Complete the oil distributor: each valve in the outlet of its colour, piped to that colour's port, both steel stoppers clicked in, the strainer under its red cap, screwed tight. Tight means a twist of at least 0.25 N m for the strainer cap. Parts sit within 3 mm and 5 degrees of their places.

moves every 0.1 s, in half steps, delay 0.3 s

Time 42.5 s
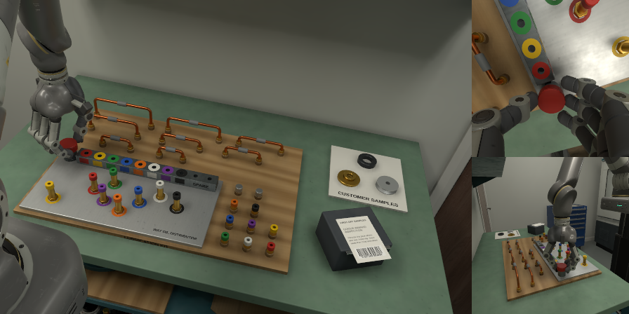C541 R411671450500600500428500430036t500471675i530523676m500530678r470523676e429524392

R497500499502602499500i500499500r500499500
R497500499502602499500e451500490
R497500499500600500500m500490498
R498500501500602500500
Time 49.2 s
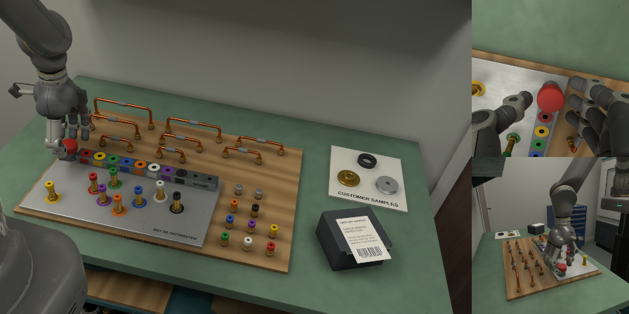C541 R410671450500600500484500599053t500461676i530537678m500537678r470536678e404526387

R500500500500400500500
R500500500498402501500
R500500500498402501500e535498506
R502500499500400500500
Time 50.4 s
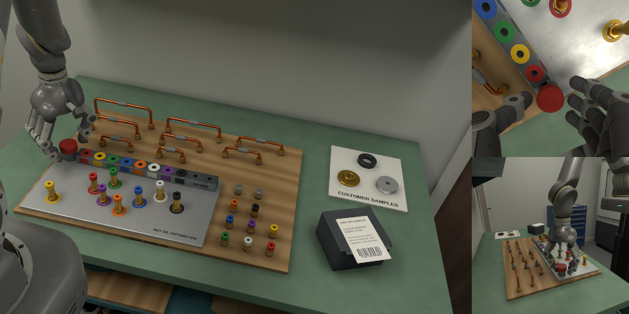C541 R410671450500600500441500419053t500461676i530537678m500537678r470536678e432525392

R499500498500478500500
hold
hold
hold
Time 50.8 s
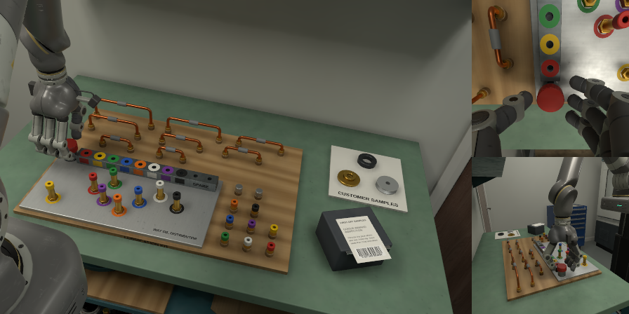C541 R410671450500600500477500403053t500461676i530537678m500537678r470536678e435525392

Rt500505500i500496500m500495500r500496500
Rt500506500i500495500m500494500r500495500
Ri500495500
Rt500506500i500495500m500494500r500495500
Rt500505500i500495500m500495500r500495500
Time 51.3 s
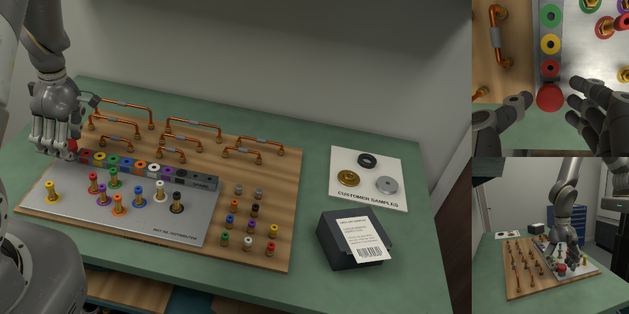C541 R410671450500600500477500403049t500462676i530535678m500535678r470535678e435525392

Rt500501500i500499500m500499500r500499500
Rt500505499i500499500m500498499r500499500
Rt500509497i500498499m500495498r500498499
R500500500500502500500t500512496i500496499m500493498r500496499
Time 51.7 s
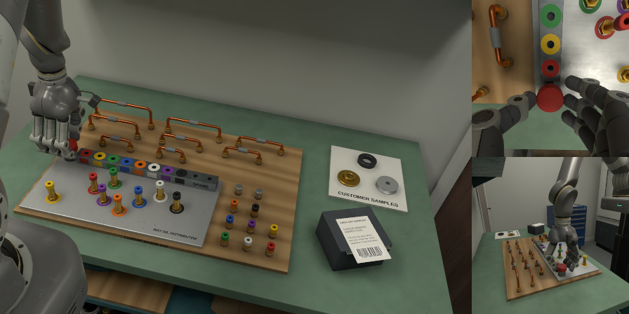C541 R410671450500600500477500403039t500468676i530529678m500530679r470529678e435525392

R502500499500516500500
R502500499500536500500t500512497i500496499m500491498r500496499
R501500497500566500500t500511497i500497499
R501500497500594500500
R501500497500606500500e455494493
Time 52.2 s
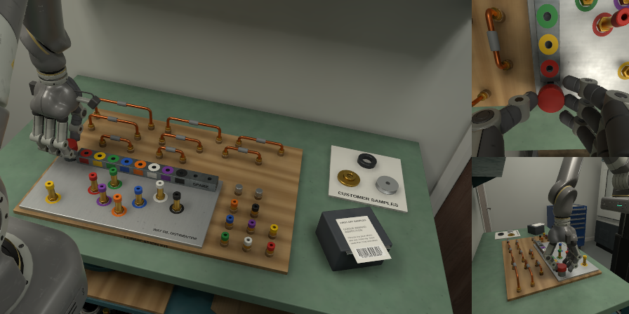C541 R410671450500600500464500407037t500470675i530526677m500530678r470526677e434525392

R499498498500608500500i500499500
R499498498500608500500m500490498
R499500498500610500500
R499500498500608500500
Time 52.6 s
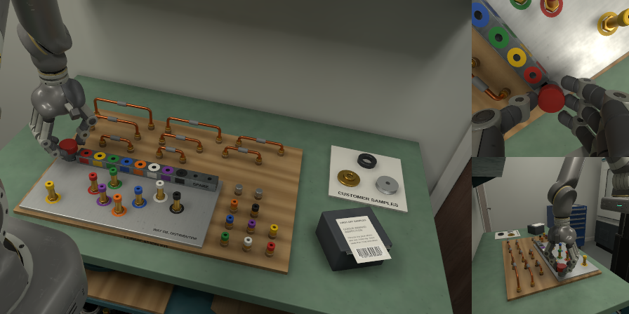C541 R411671450500600500409500458036t500470675i530524676m500530678r470524676e426524391

R497498499500608500500
R497498499499608498500e445502491
R497500499499606498500t500509498
R498500501502606499500t500508498m500490498r500501501
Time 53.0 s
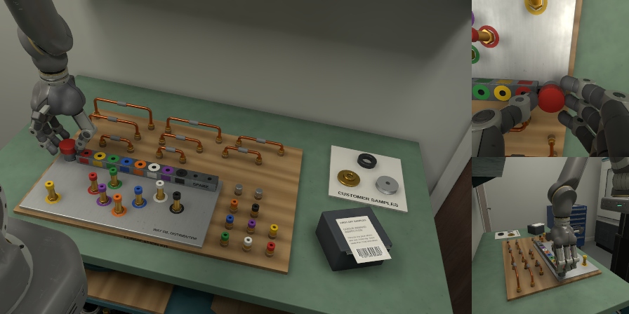C541 R411671450499600500408500539036t500471675i530523676m500530678r470524676e418524390

R498498501502606499500i500501501
R498498501500606500500m500491498
R499500503500608500500t500507498e449514489
R501500502500608500500i500501500m500492498
